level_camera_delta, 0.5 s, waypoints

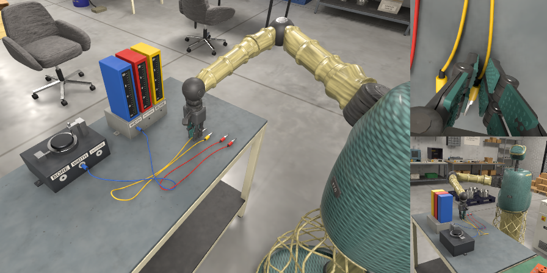R -13 785 850, 4 100 2, -73 1 69, 13. Camera 804, 2 68 73, 100 -4 0

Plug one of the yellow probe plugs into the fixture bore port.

R473447477501481500488
